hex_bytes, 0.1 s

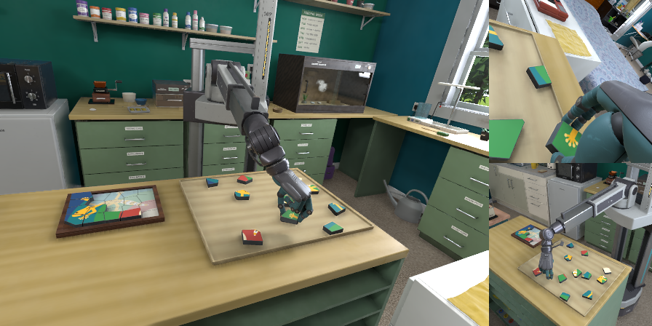R 178 417 660, 0 100 0, 89 0 -45, 36, tips 15 20 122, 24 70 123, 6 71 123, -8 28 65, -17 31 56. Base. Camera 490, 4 38 92, 100 -9 0

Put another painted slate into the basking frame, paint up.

7C77928018008078EAC66800800800800800800800800800800800800800800800800800800
